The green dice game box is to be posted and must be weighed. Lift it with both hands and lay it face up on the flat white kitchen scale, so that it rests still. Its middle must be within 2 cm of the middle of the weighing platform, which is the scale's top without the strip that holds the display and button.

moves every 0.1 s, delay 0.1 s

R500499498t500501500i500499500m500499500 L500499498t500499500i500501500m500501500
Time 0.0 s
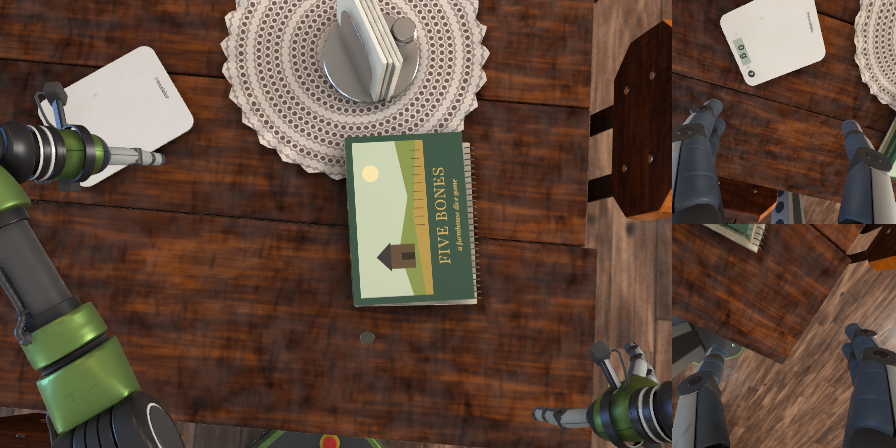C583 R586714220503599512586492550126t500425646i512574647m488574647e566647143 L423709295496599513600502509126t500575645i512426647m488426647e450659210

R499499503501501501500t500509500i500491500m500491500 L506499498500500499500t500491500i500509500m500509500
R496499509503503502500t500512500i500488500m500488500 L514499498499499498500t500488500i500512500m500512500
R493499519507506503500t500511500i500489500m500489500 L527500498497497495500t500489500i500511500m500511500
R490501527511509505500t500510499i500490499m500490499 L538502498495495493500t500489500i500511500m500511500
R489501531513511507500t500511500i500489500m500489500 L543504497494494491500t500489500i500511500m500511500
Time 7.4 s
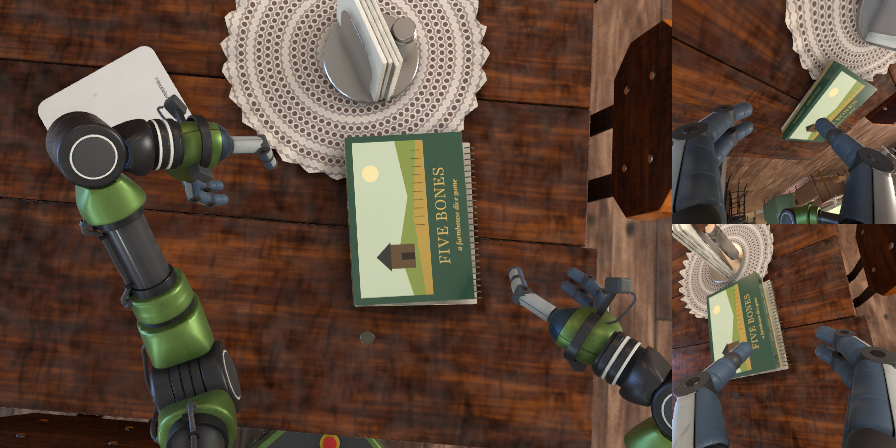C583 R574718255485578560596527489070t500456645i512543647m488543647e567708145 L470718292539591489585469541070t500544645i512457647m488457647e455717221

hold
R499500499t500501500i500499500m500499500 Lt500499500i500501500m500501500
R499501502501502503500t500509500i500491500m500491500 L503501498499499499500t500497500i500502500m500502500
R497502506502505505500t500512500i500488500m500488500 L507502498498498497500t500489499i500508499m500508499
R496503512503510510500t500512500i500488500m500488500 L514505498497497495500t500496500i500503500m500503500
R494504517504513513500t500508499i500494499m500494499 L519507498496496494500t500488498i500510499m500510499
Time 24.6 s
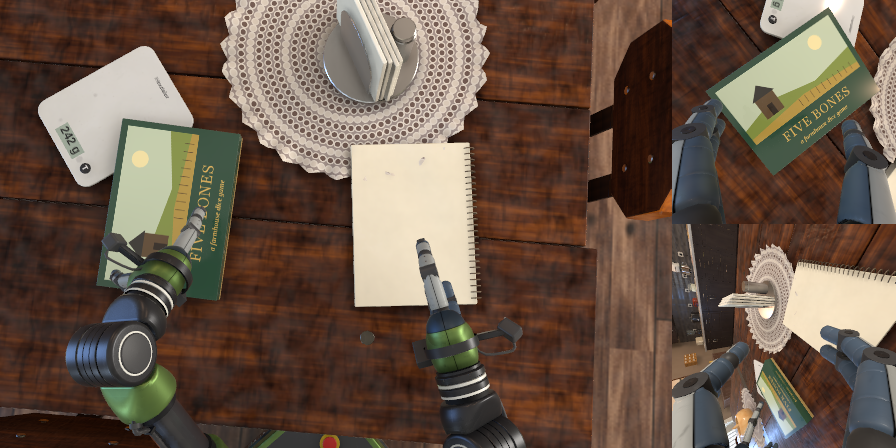C583 R536714257492561579532577444079t500452646i512547647m488548646e543718121 L439732268474587542576492565126t500575646i512426647m488426647e473725168

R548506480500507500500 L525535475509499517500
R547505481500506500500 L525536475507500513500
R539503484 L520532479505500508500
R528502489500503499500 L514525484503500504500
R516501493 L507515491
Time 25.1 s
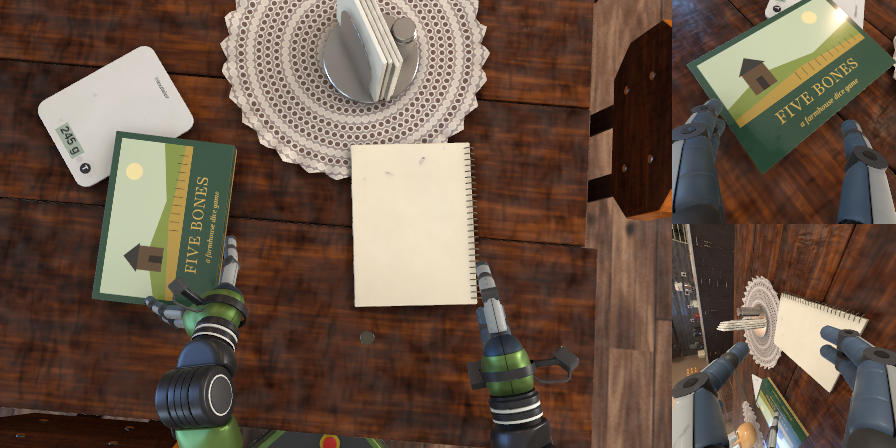C583 R555716250498561579527577442079t500452646i512547647m488548646e546721114 L448745259457575551576500565126t500575646i512426647m488426647e481719138

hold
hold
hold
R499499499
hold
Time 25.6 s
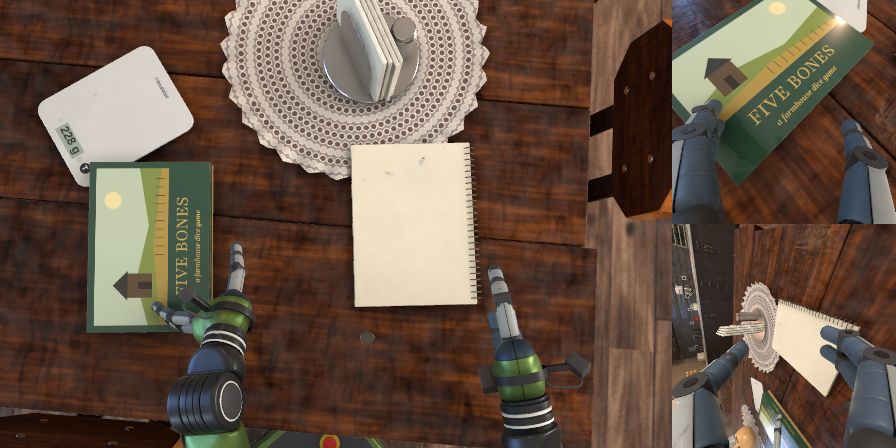C583 R558717249500561580527577442079t500452646i512547647m488548646e547721113 L450748257456574551576500565126t500575646i512426647m488425646e480717134

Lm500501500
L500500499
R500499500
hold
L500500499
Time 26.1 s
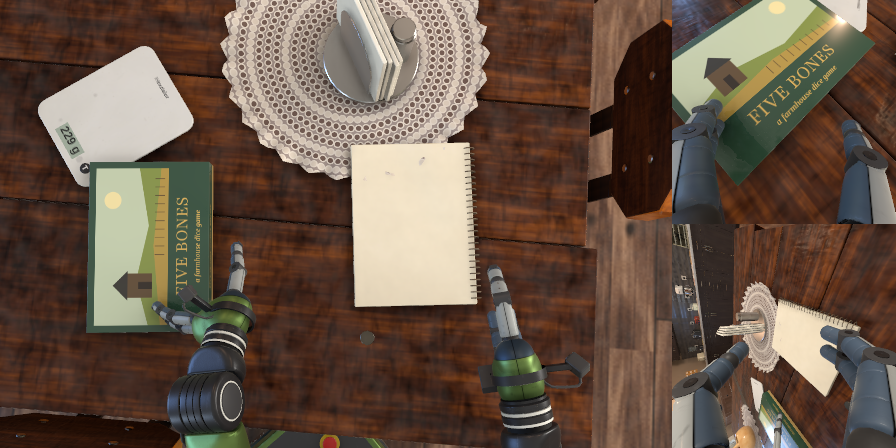C583 R557716249500561579527577442079t500452646i512547647m488548646e547721113 L450748257456574551576500565126t500575646i512426647m488425646e480717134

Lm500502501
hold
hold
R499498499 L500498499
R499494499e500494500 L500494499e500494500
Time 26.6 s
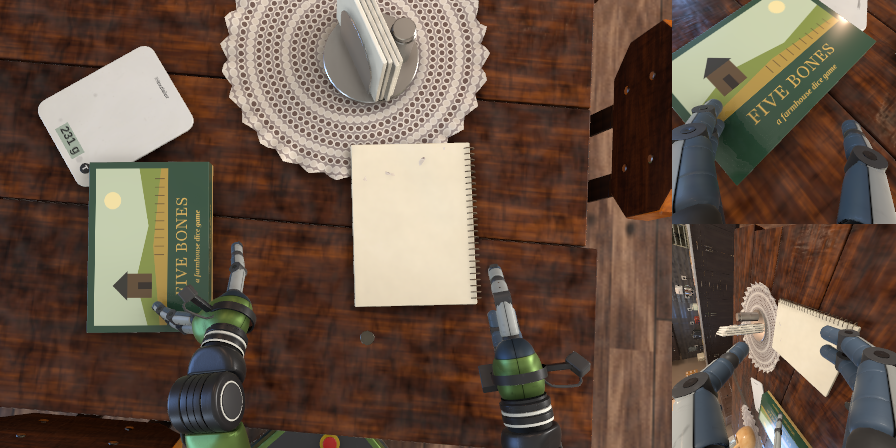C583 R558716249500561579527577442079t500452646i512547647m488548646e547721113 L450748257456574551576500565126t500575646i512426647m488425646e480717134

R499487499e500487500 L500487500e500487500
R500478499e500479500 L499479500e500479500
R500472499e500475500 L499472499m500499500e500475501
R500467498e500473501 L499467499m500499500e500474501
R500468498e500473501 L500468499e500473501
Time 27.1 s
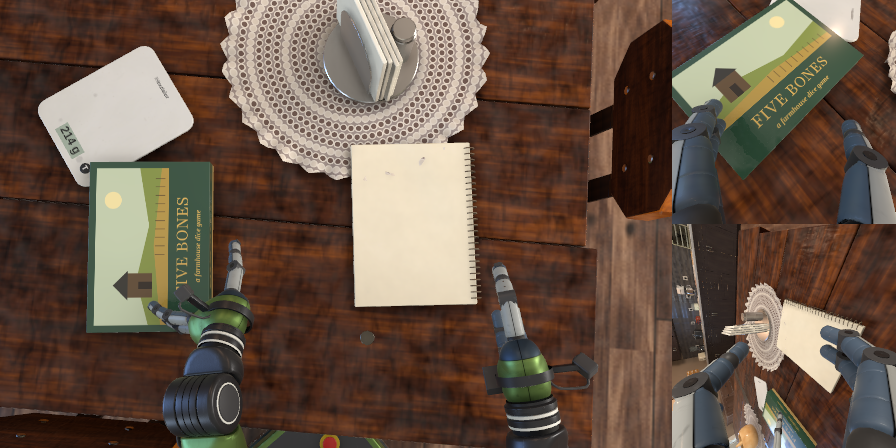C583 R557709249500561580527577442079t500452646i512547647m488548646e547715114 L450741257457574551576500565126t500575646i512426647m488426647e480712134

R500470499e500473500 L500470499e500473500
R499472499e500473500 L500472499e500473500
R499472499e500473500 L500472499e500473500
R499472499e500473500 L499471499e500473500
R500471499e500473500 L499471499e500473500
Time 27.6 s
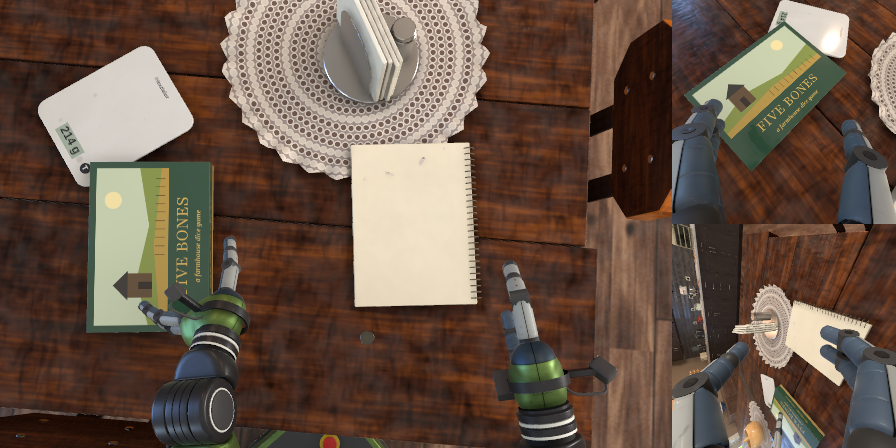C583 R557697249500561580527577442079t500452646i512547647m488548646e547704114 L450729258457574551576500565126t500575646i512426647m488426647e480701134

R500473499e500473500 L499473499e500473500
R500472499e500473500 L500473499e500473500
R500473498e500473499 L500474499e500473500
R500473498e500473499 L500473499e500473500
R499472498e500473499 L500472498e500473500
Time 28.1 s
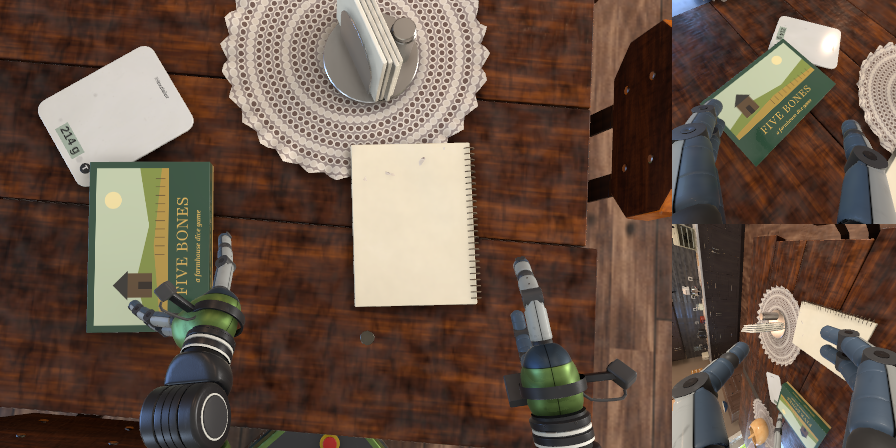C583 R558686249500561579527577442079t500452646i512547647m488548646e547693114 L450718258457574551576500565126t500575646i512426647m488426647e480689134

R499473499e500473500 L500472498e500473500
R499475499e500473499 L500475499e500473500
R500480499e500475498 L499481499e500474499
Re500483498 L499488499e500482500
hold
